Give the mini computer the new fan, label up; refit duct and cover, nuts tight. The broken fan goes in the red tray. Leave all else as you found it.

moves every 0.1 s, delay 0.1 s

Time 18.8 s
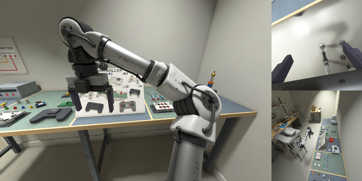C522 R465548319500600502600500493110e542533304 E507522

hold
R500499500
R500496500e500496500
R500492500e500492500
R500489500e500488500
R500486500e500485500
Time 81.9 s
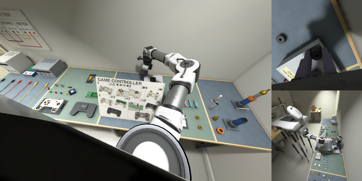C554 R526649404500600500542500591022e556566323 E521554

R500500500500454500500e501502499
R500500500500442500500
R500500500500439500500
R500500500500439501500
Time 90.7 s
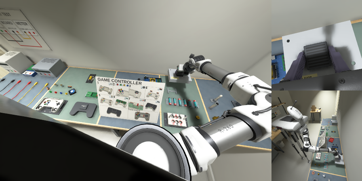C554 R597631391506585552599501488051e592557274 E521554

R541526500
R528531500500501500500
R518531500
R508530500
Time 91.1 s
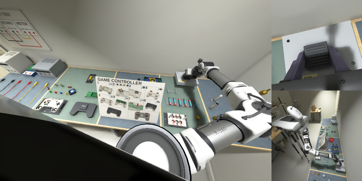C554 R615643391507585553599500486051e593571275 E521554

R504527500
R501520500
R500512500
R499505500
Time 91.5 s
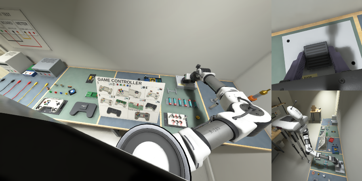C554 R617653391507585553599500486051e593576276 E521554

hold
hold
R500502500
R500501500500500500515
hold
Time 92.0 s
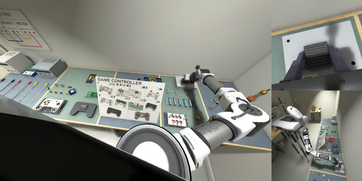C553 R617654391508584553599500486051e593577277 E521554

hold
hold
hold
hold
R500490500
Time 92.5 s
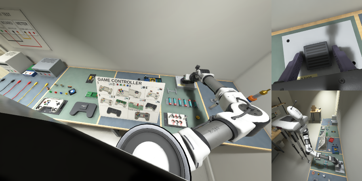C553 R617654391508584553599500486066e593577277 E521554

R498479500
R486471500
R472471500
R459478500499499500500
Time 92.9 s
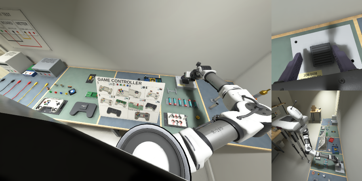C553 R613645392508584553599500486066e594572275 E521554

R452486500
R448493500
R448497500500499501497
R447499500
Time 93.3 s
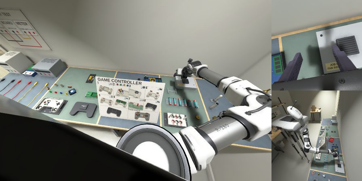C554 R594640392508585553599499487066e593561275 E521554

R447500500499498500500
R447501500e491486515
R448501500e491489516
R447501500500499501500e491493517
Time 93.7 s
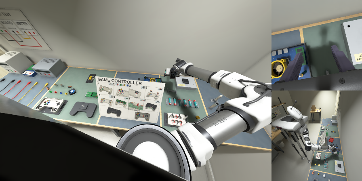C554 R571639392506585552599499489063e590555280 E521554

R447501500e491497518
R450503500e490499520
R454505500499499500500
R464508500
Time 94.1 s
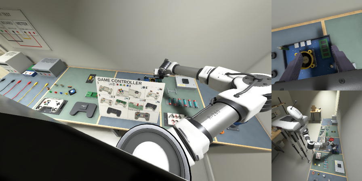C554 R550640392505585553599500490063e586553287 E521554

R476509500
R489507500
R497502500
hold
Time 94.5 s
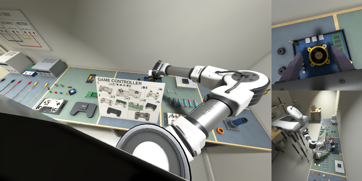C554 R541643392505585552600500490063e583555293 E521554

hold
R500509500
R500518500
R500523500
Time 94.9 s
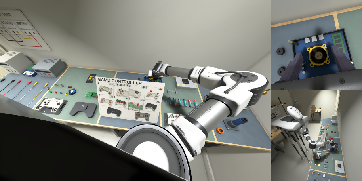C553 R541646392505585552600500490063e583556293 E521554

R500520500
R500512500
R500504501
hold
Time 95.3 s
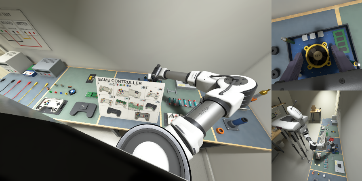C554 R541652392505585552600500491063e583562295 E521554

R500500500500500500482
hold
hold
hold
hold
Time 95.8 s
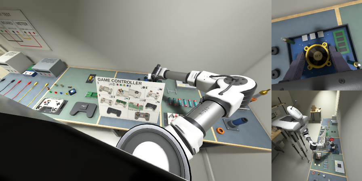C553 R541652392505585552600500491049e583562295 E521554

hold
hold
R500500500500500500494
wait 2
R501490500
R504480500e500482494
R518473502
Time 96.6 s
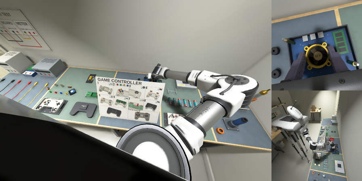C554 R542648392505585552600500490049e583558294 E521554

R533475504
R545483506
R551492506
R553500506
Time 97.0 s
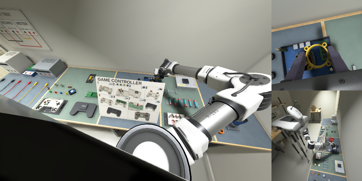C553 R556641394505585552600500491049e585554289 E521554

R551508506
R544518506
R535527504
R523531503
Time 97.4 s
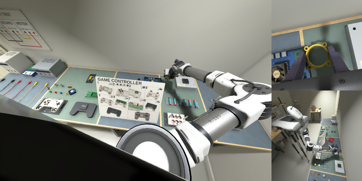C553 R576646396505585552600500491049e589559284 E521554

R513531502
R505528501
R502525500
R500518500
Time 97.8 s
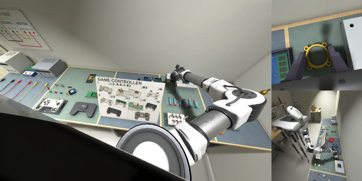C554 R581658397505585552600500491049e589568285 E521554

R501512500e499504502
hold
hold
R499502500500500500500
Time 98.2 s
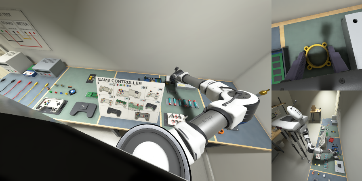C553 R581662397505585552600500491049e589571287 E521554

hold
hold
R500502500
R500501500500500500515
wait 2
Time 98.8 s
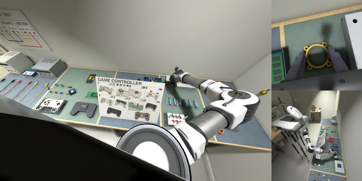C553 R581662397505585552600500490049e589571287 E521554

hold
hold
hold
R500489500
R499477500
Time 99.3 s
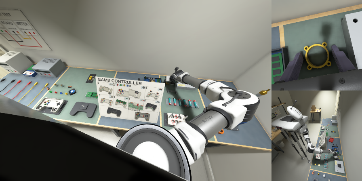C554 R581663396505585552600500491064e589571287 E521554

R492465499499500500500
R482461497498500500500
R468466496497500500500
R457477494496500500500
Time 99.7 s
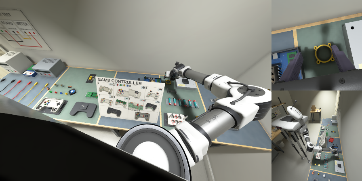C553 R576648396505586551600500490064e589563285 E521554

R450488494496500501500
R448497493495500501500e487485517
R448502493495500501500
R451505494496500500500
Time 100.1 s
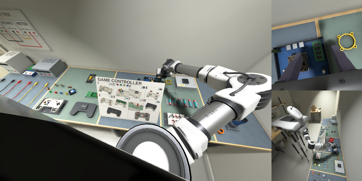C553 R555643393504589546600500490064e585554290 E521554

R463509495497500500500
R476511496
R489508498
R496503500499500501500
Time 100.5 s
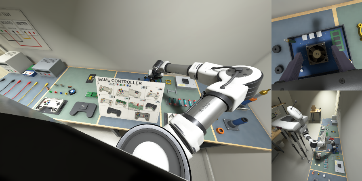C554 R541647391505590543600500490064e580554297 E521554

hold
hold
R500508500
R501517500
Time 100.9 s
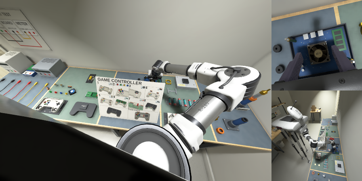C553 R541648392504591542600500490064e580555298 E521554

R500522500
R500520500
R500512499
R500504499
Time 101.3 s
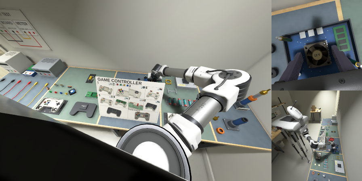C554 R541655392504591542600500490064e580559299 E521554

hold
R500500500500500500480
hold
hold
hold
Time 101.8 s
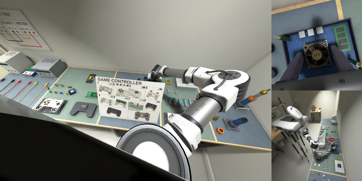C554 R541656391504591542600500490054e580560299 E521554

hold
hold
R500500500500500500493
R500500500500500500504
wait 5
R500489500
R498478500500498499500
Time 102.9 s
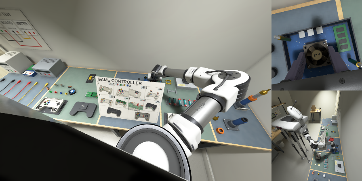C554 R541655391504591542600500490049e580559299 E521554

R485472498500492499500
R469473496500485500500
R455481493500478501500
R447489492500474500500
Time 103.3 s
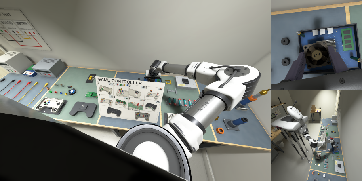C553 R533645390498591542600500505049e580554298 E521554

R443495492500473500500e490499513
R443498491500473500500e489502515
R443499491500472501500e488506517
R443500490500472501500e488510518
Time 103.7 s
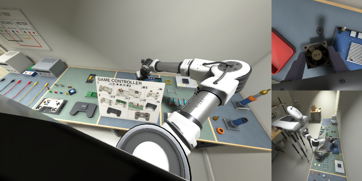C554 R510643387483591538590499543049e576553302 E521554

R444502490500472500500
R445504490500473500500
R448507491500474500500
R454510492500477501500
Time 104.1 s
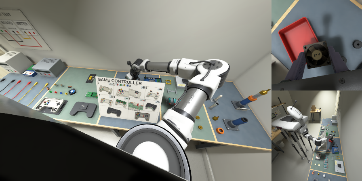C554 R486644383469591528567500574049e570558311 E521554

R467514494500483501500
R480515496500490500500
R491511498500495500500
hold
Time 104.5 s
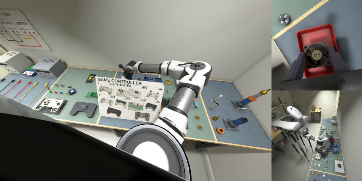C554 R473650380463591520549500587049e563565318 E521554

hold
hold
hold
R500509501
R500518502
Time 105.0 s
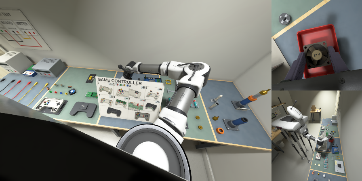C554 R473650381463591520548500588049e563566318 E521554

R500523502
R500521503
R500516502
R500510500
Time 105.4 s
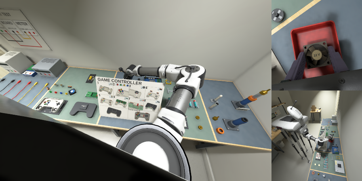C554 R473658381463591520548500588049e562571319 E521554

R500505500
hold
hold
hold
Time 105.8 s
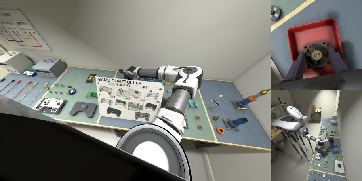C553 R473661382463591520548500588049e561572320 E521554

R500501500
R500502500
hold
hold
hold
R500501500500500500510
R500501500500500500507
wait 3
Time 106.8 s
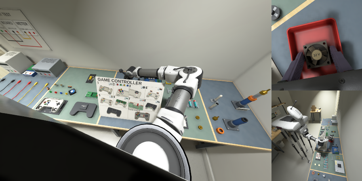C554 R473661382463591520548500588056e561573320 E521554

R500499500
hold
hold
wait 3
R500489500
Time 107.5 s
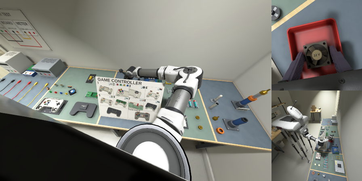C554 R473661382463591520548500588056e561573320 E521554

R498478500
R486471503501502500500
R470474505500504500500
R455483508500505500500
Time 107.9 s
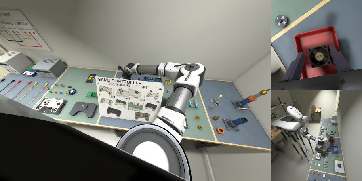C553 R469652382463590521550500587056e561568320 E521554

R448493510500505501500
R445498510501505501500
R445500510501506501500
R444500509501506501500
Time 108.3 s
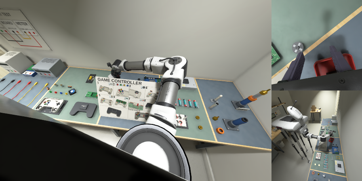C554 R448649386464590524556500583056e545566329 E521554

R444500509501506501500
R444500506501506501500
R445500501501506501500
R445499496501507500500
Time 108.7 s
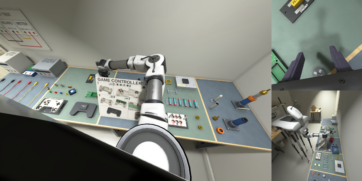C554 R425649389465590528563500577056e525568336 E521554

R445499491501507500500
R446500485501506501500
R449500480501506501500e454499498
R450500477501506501500e456497495
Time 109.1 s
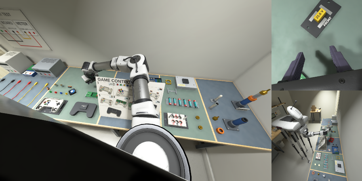C554 R399649384468589532571500570056e499569337 E521554

R451499474501506501500
R452500473501506500500
R452500473501506500500
R453502474500505501500
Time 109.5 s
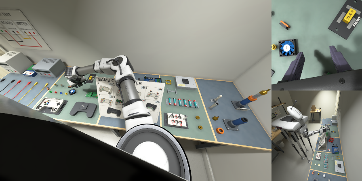C554 R381649374470588536576499565056e485570334 E521554

R456504475500505501500
R466508482501504501500
R478510488501503500500
R491508495
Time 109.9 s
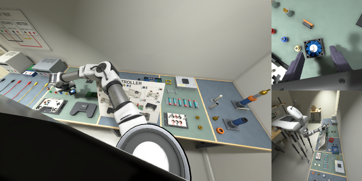C553 R364652365472588539581500559056e466574327 E521554

hold
R500500500
hold
R499502501
R497509505
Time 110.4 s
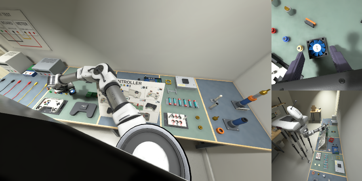C554 R363653364472588539581500559056e465575327 E521554

R494518508
R495522506
R497520502
R500512501
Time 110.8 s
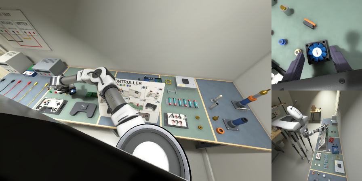C554 R362659366472588538581500559056e462579325 E521554

hold
R500501500
R500500500500500500488
R500500500
hold
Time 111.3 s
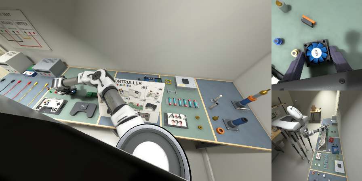C554 R362662367472588539581500559056e461581324 E521554

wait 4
R500500500500500500494
hold
hold
R501488500
